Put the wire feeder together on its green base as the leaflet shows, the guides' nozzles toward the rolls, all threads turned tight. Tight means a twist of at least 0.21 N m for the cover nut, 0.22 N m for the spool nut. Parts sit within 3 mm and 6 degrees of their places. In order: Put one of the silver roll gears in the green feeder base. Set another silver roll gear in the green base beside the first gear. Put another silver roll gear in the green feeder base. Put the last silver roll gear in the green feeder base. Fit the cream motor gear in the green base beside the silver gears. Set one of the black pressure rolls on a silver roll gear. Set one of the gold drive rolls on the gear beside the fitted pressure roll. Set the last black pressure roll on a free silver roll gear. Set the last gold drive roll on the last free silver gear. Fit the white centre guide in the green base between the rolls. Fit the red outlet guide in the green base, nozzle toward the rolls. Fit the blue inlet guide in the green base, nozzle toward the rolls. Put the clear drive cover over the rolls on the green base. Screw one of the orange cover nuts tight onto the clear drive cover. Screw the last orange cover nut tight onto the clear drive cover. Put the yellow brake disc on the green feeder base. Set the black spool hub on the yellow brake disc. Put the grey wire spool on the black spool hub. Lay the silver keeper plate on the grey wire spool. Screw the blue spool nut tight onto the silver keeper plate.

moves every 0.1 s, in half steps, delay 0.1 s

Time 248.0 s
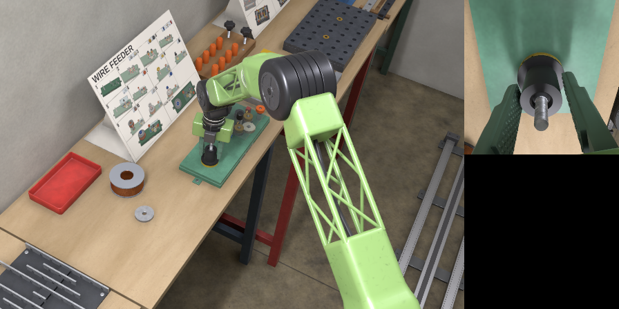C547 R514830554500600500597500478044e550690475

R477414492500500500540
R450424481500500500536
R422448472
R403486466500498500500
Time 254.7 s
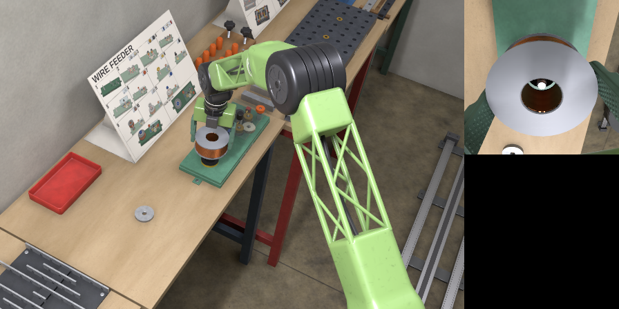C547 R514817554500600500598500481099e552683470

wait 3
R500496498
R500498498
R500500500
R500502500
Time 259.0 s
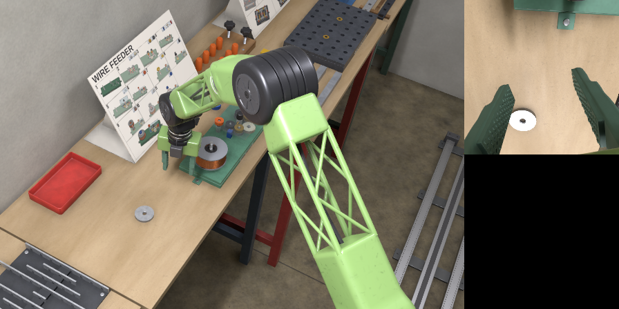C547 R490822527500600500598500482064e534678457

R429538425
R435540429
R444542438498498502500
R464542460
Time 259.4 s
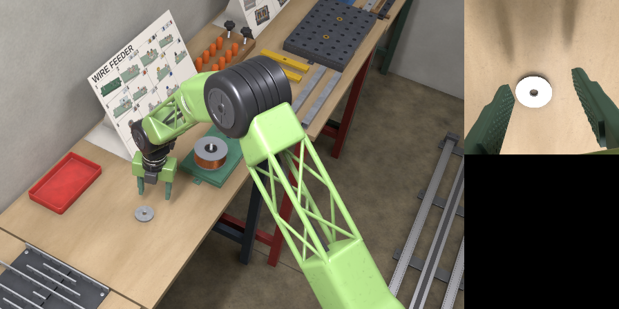C547 R475831510501600501598500483064e522680450

R484536482500500500500
R495522493
R498508498
hold
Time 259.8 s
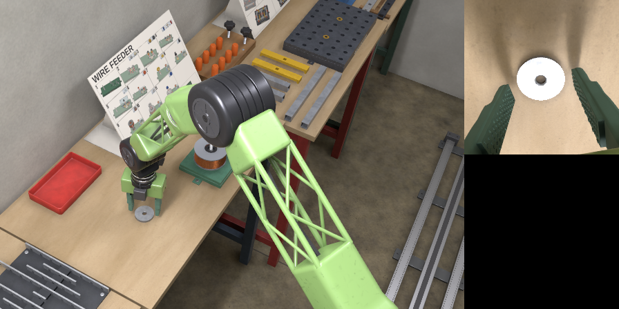C547 R470838504500600500599500483064e516684449

hold
R500504502
R500510502
R500514502
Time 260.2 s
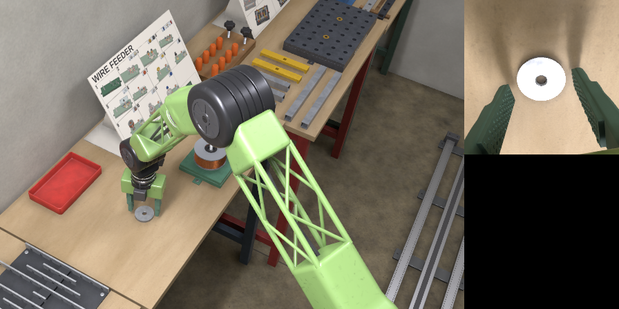C547 R470839504500600500599500483064e516685449

R500516500
R500514500
R500510500
hold
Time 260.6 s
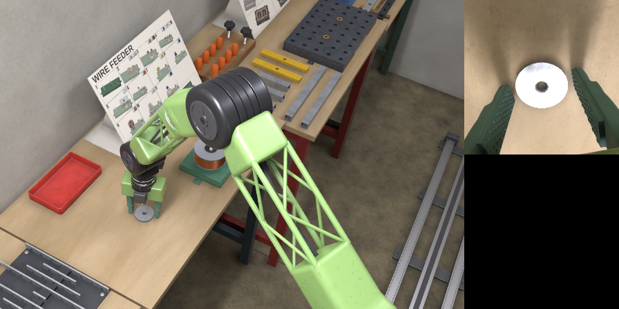C547 R470842504500600500599500483064e515687451

R500502500500500500478
hold
hold
hold
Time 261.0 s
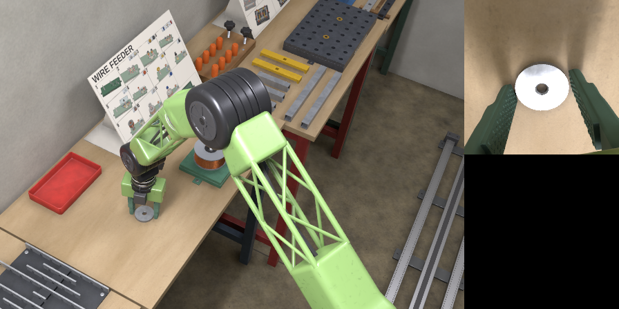C547 R470843504500600500599500483052e515687451

hold
hold
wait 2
R504482502
R509464509
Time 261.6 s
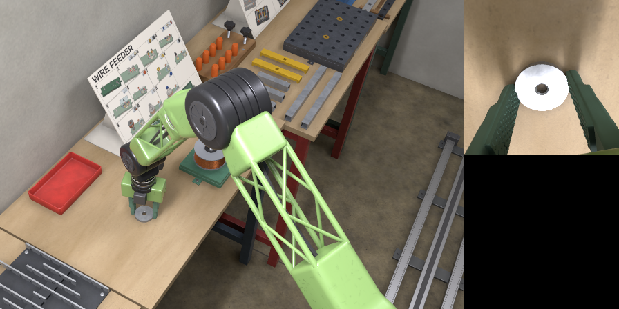C547 R470843504500600500599500483052e515688451

R527450529
R547444551
R562444566
R567450571
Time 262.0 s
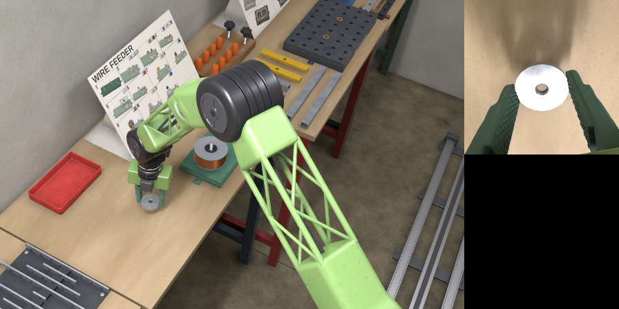C547 R475833511500600500599500483052e522682451

R569456575
R569456575
R569458575
R569460575
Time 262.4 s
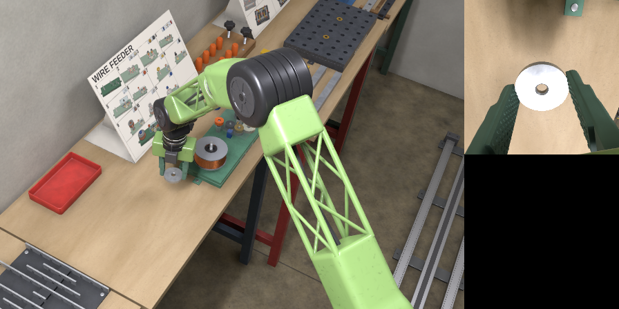C547 R490822527500600500599500483052e535678458

R571460575
R571462573
R565470571
R558484564
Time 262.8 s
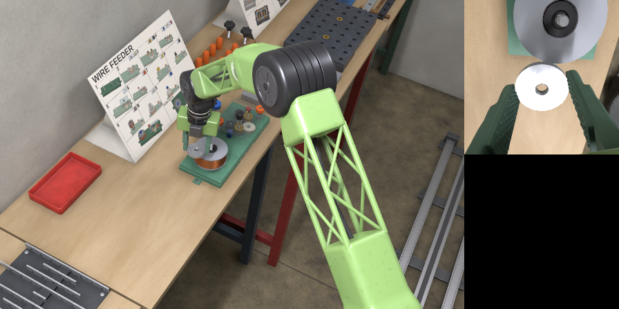C547 R505814544500600500599500483052e546678464

R538506542
R520522520
R505518507
R502508502
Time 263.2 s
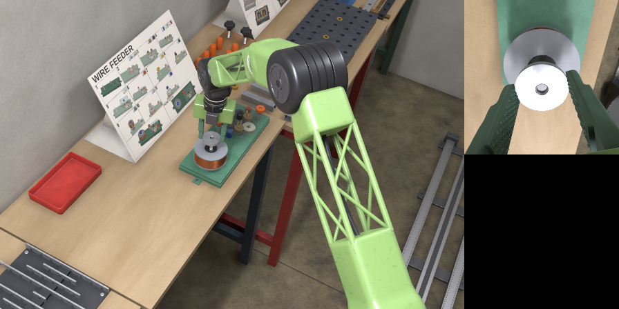C547 R514814554500600500599500483052e552681470

hold
hold
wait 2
R498502500
R498504500
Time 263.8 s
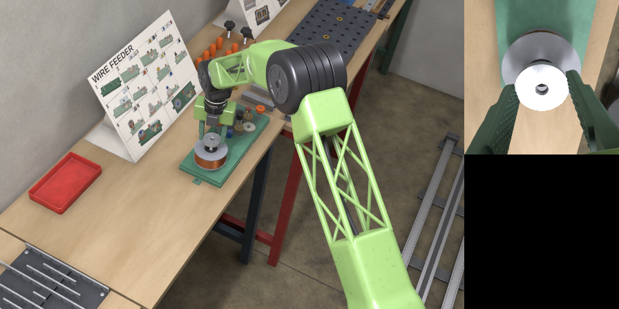C547 R514815554500600500599500483052e552682470

R500506500
R500508500
R500510500
R500510500
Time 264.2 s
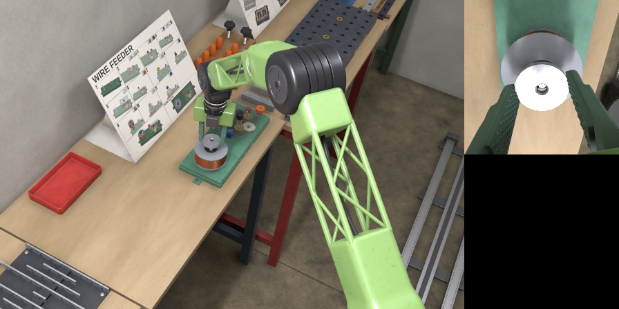C547 R514816554500600500599500483052e552683470

R500508500
R500508500
R500510500
R500510500
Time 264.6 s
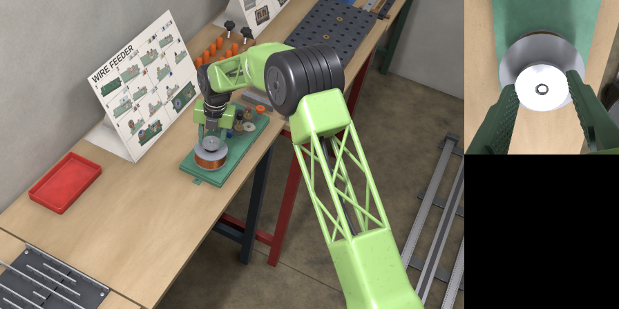C547 R514819554500600500599500483052e551684471

R500508500
R500508500
R500508500
R500508500
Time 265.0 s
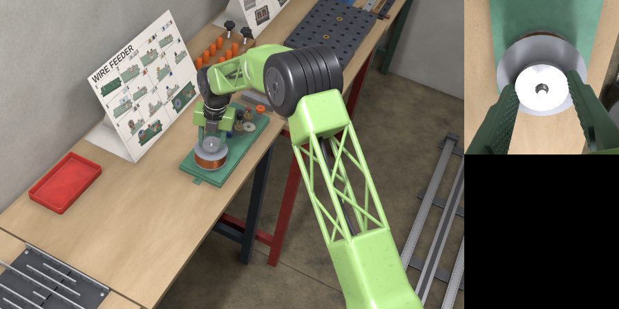C547 R514821554500600500599500483052e551685472

R500508500
R500508500
hold
R500502500500500500510
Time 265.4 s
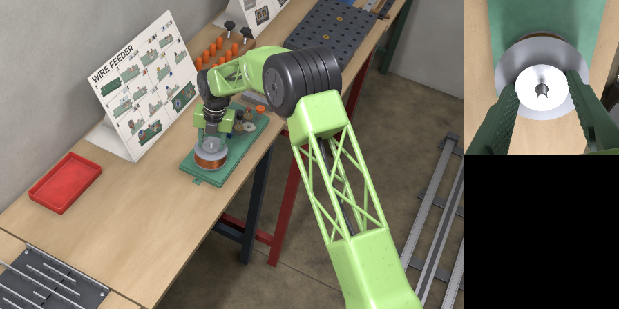C547 R514823554500600500599500483052e551686472

R500502500500500500509
hold
hold
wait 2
R500490500
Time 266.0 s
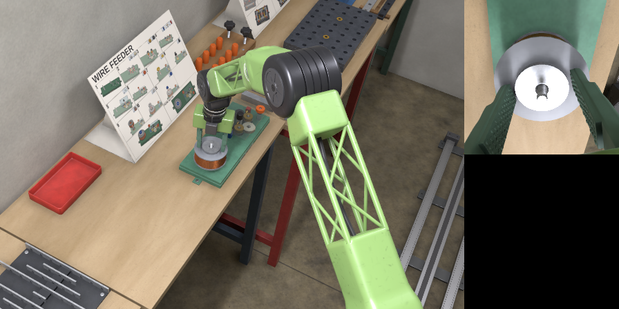C547 R514823554500600500599500483061e551686472

R500476500
R500462500
R500456500
R500462500
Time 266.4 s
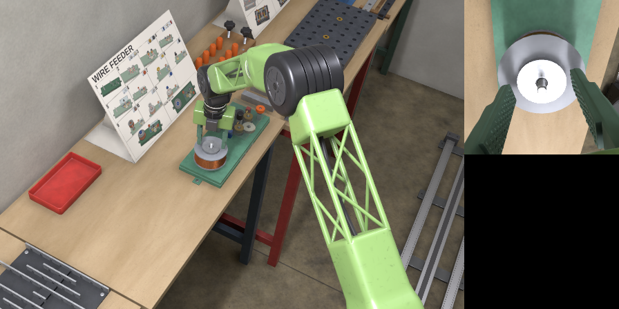C547 R514818554500600500599500483061e551684471

R500474500
R500486500
hold
hold
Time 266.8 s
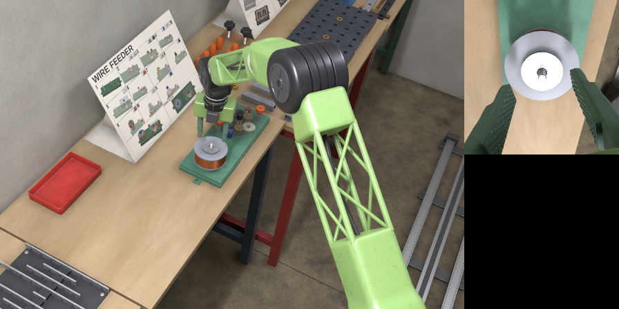C547 R514812554500600500599500483061e552680469

hold
B502497500
B508487500
B516473501
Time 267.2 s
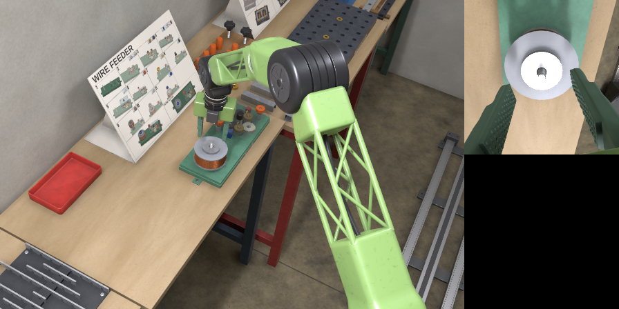C547 R514812554500600500599500483061e553680469

B523461501
B526455501
B526454501
B523460501
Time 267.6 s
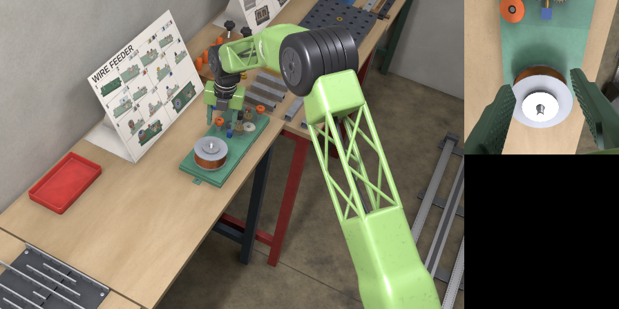C547 R522812570500600500599500484061e560680485

B517470501
B509484501
hold
hold
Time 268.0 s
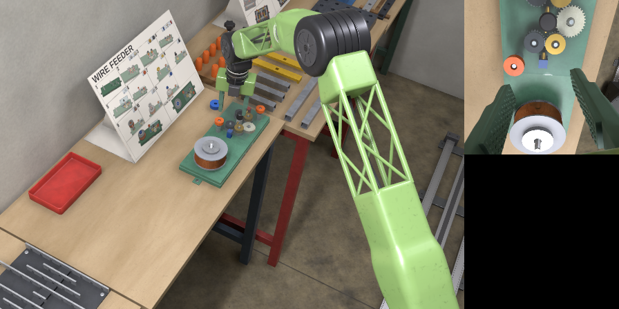C547 R529812584500600500599500484061e568680499

hold
hold
hold
hold
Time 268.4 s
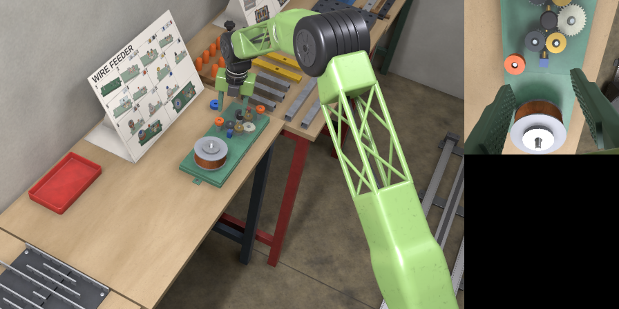C547 R528812583500600500599500484061e567680498

R497506514500496500489
R493512529500490500500
R487524555500480500500
R481532574500472500500
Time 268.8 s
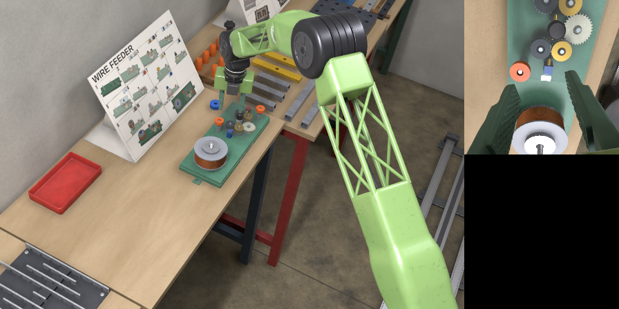C547 R527813588500600500599500490050e567683500

R475538588500470500500
R475538592500468500500
R477538592502468500500
R479542590502468500500
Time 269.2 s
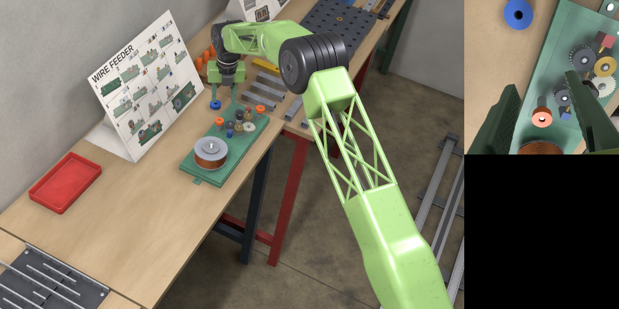C547 R522821607501600499599499513050e564703511

R483548575502474500500
R487556555502480502500
R493550529
R497538512500496500500
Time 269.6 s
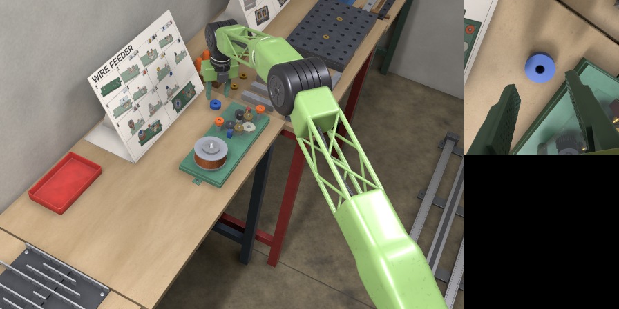C547 R518832621500600500595500531050e561728520

R498520502
hold
hold
hold
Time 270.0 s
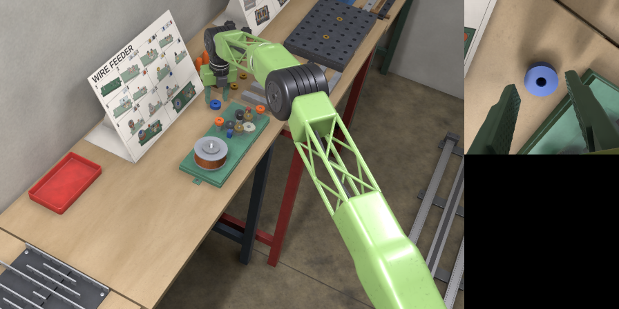C547 R518836621500600500595500532050e561734522

hold
hold
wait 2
R500508500
R500516500
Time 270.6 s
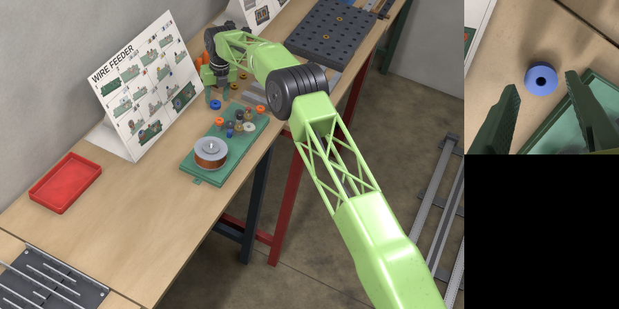C547 R518836621500600500595500532050e561734522

R500524500
R500526500
R500522500
R500516500
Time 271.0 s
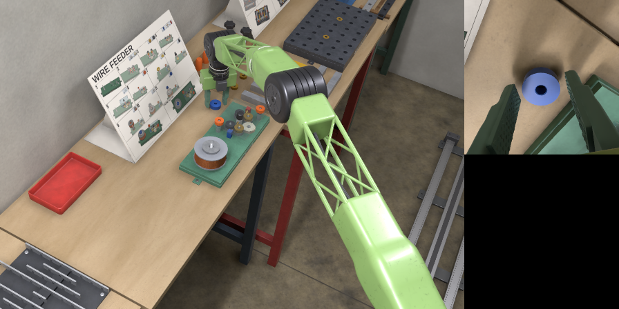C547 R518841621500600500595500532050e560737522

hold
R500504500
R500500500500500500476
R500500500
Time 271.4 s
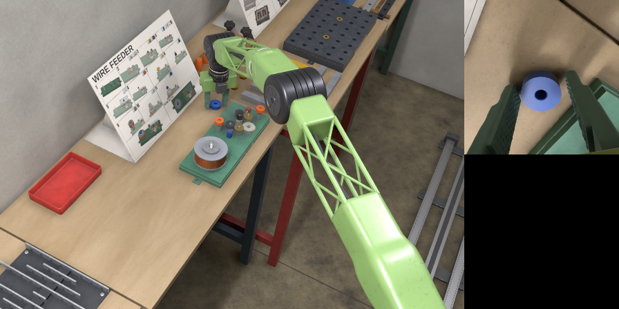C547 R518843621500600500595500532050e560738522

hold
hold
hold
hold
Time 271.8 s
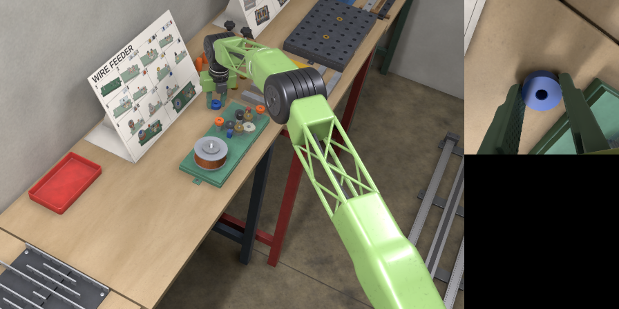C547 R518843621500600500595500532037e560738522

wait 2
R500486498
R499468494500494500500
R498452480500474500500
R497448468500454500500
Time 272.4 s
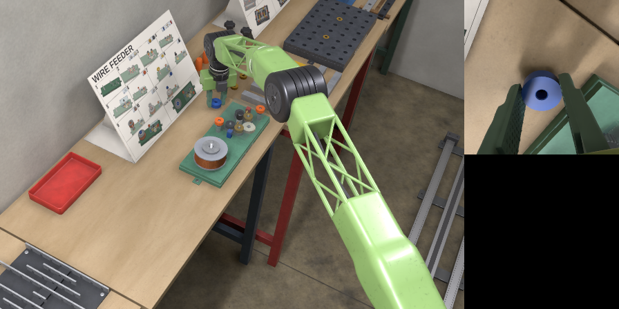C547 R518839621500600500594500533036e560735522

R498446458500444500500
R496452453500438500500
R497458451500436500500
R497462449500434500500
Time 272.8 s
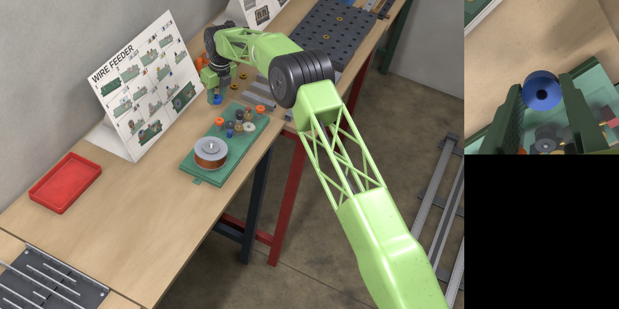C547 R517829612500600500573500568036e560718516

R495470449498432500500
R495476449498432500500
R495482449500432500500
R497482447500430500500
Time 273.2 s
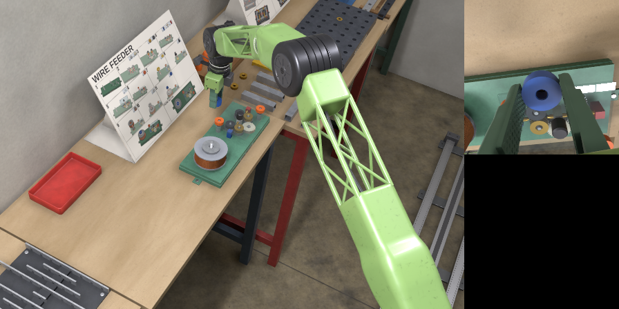C547 R516822601500600500530500595036e560703509

R497484447498430498500
R497486449498432498500
R495486447500430500500
R495486447500430500500
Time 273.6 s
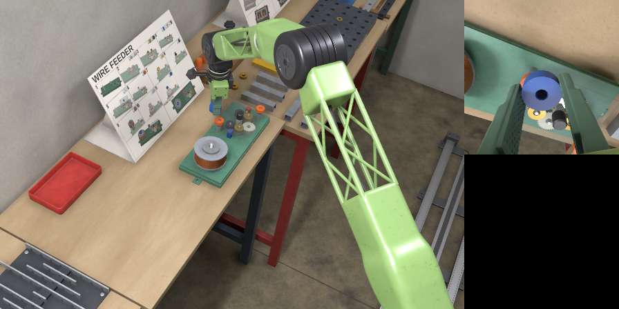C547 R516818590500600500478500598036e559692503

R497488447500430500500
R497488449498430500500
R497486449498430500500
R495486449500430500500
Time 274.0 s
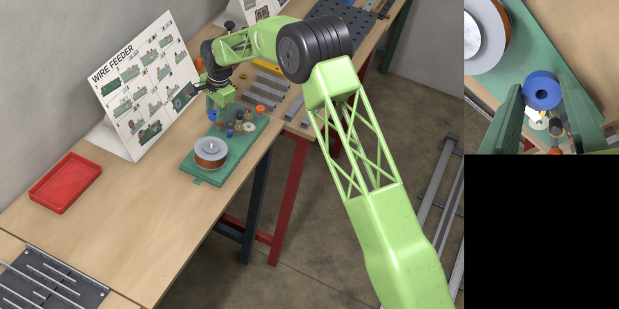C547 R515816578500600500431500572036e559683496

R495486447500432500500
R495486447500432500500
R497488447498430500500
R497488449498430500500
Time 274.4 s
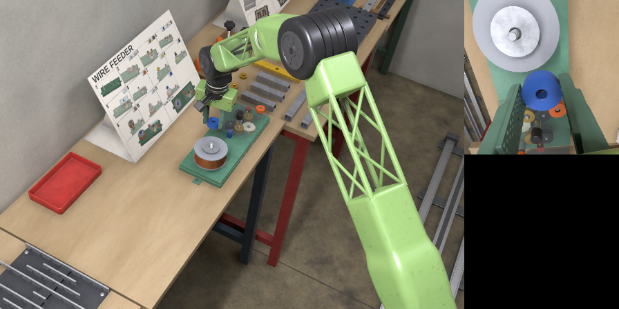C547 R515813566500600500404500527036e558675489

R497490451500436500500
R496498457500444500500
R499512472500462500500
R499526488498482500500
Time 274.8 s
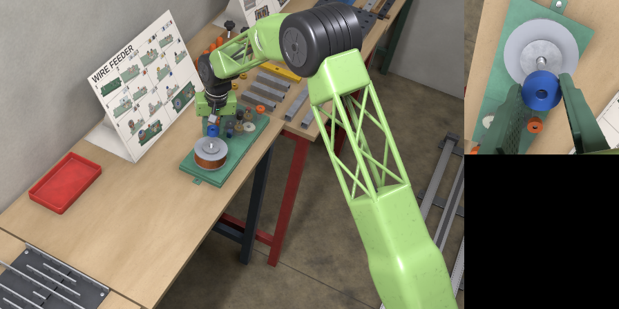C547 R514811556500600500402500479036e558668483

R500520496
R500508500500498500500
hold
hold
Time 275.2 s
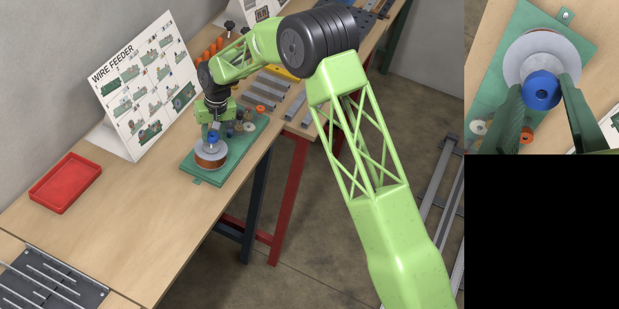C547 R514814554500600500405500470036e557670484

hold
R500502500
R498504500
R498506498
R500506498
